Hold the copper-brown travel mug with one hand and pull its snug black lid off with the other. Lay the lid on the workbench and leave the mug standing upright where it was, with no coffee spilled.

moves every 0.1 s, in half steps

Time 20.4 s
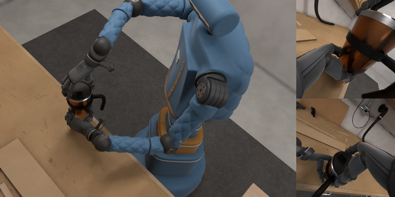C554 R466769448499599489414494449096t517489622i529605624m506605625r483598621e517727539 L467806446498540591600500502075t518496624i528404625m506405625r484410621e567806412

R502492504 L502504502i499528500m499520498r498502500
R502488502500498502500 L504506502t506446487i499528500m499520499r498503501
R504484502 L504508500i499528500m499519499r498502501
R504478502 L504510500i499528501m499519499r498502500
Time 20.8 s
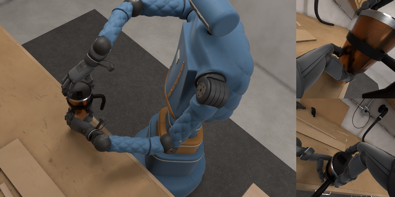C554 R466768448499599489414493449096t517489622i529604624m506605625r483598622e517726539 L466807445498540591600501502075t518496624i528404625m506405625r484410622e567806412

R502478504i499480504m500485500r500497500 L504508502i499528500m499520498r498507500
R504486504 Li499528500m499520498r498508500
R504482502 Li499528500m499520498r498506500
R504478502 L500496502i499528500m499520498r498504500
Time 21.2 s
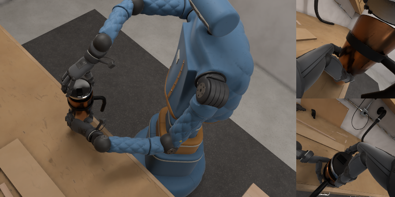C554 R466763448499599489414493449096t516489622i529604624m506605624r483598621e517723539 L467808446499540591600500501075t516496624i528404625m506405625r484410621e567807412

R502474504 L502492502i500528500m499520498r498504500
R502478504t503537504i499480504r500496501 L502490502i500528500m499520498r498504500
Li500528500m499520498r498505500
Li500528500m499520498r498504500
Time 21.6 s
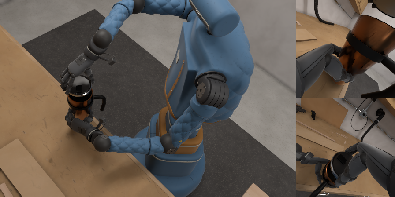C554 R466759448499599489414493449096t517489622i529604624m506605624r483598621e518721539 L467807446499540591600500501075t516496624i528404625m506405625r484410621e567806412

Li500527500m499520498r498504500
Li500527500m499520498r497504500
L502498496i500527500m499520498r497504500
L501496488500498500500i500527500m499520498r497504500
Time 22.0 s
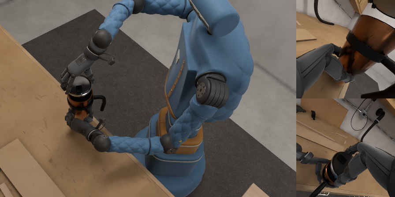C554 R466759448499599489414493449096t517489622i529604624m506605624r483598621e518721539 L466807445499540591600500501075t516496624i528404625m506405625r484410621e567806411

L497496476t508446487i500527500m499520498r497504500
L494496464500496500500i500527500m499520498r497504500
L489496453500496500500i500527500m499520498r497503500
L487494441500494500500i500527501m499520499r497503500
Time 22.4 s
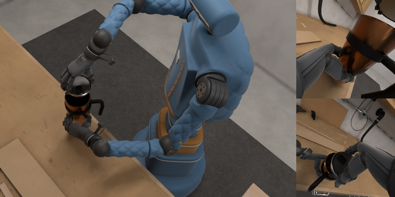C554 R466759448499599489414493449096t517489622i529604624m506605624r483598621e518721539 L465807437496541591600500504075t517496624i528404625m506405625r484410621e565805408

R504500504 L486494433500494500500i500527501m499520499r497503501
L486494429500494500500i500527500m499520498r497503501
R499508506 L484496431500494500500i500528500m499520498r497506500
R489522513500502500500 L486498431500494500500i500528500m499520498r498508500
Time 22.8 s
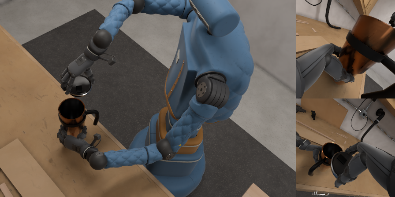C554 R466760448499599489415493449096t517489622i529604624m506605624r483598621e518722539 L461806422492541591600500509075t517496624i528404625m506405625r484410621e562801402

R484546518 L487504435500494500500i500527500m499520498r498507500
R486572516500502498500 L488510445500494500500i500527501m499520499r497503500
R491590511 L491516457500496500500i500527501m499520499r497502500
R495594509500502500500 L496520468i500527501m499520499r497503500
